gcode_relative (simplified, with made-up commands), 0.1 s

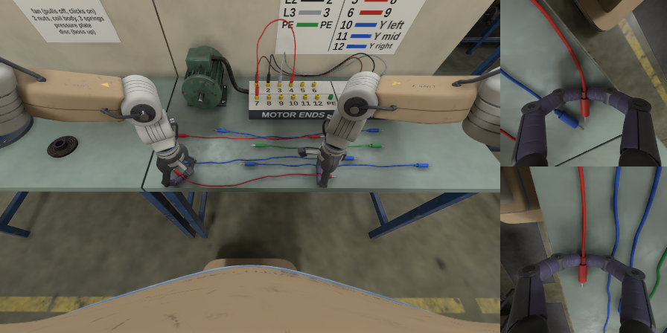R 413 -221 -1, -1 -2 -100, 99 -12 0, 4, tips 0 -12 131, 0 9 131. L 408 213 -1, 1 1 -100, -77 63 0, 5, tips 0 12 130, 0 -9 130. Base. Head 0 57. Camera 92 0 562, 54 0 -84, 0 -100 0

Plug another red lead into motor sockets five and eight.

T1 G91 G1 X-0.1 Y0.0 Z7.6 A0.5 B0.0 C0.0 S0.0
T1 M100 (thumb) 0.0 5.2 -2.9
T1 M100 (index) 0.0 -6.3 -5.9
T2 G91 G1 X-0.1 Y-0.6 Z7.9 A-0.5 B0.6 C0.0 S0.0
T2 M100 (thumb) 0.0 -2.7 -1.6
T2 M100 (index) 0.0 4.7 -2.7
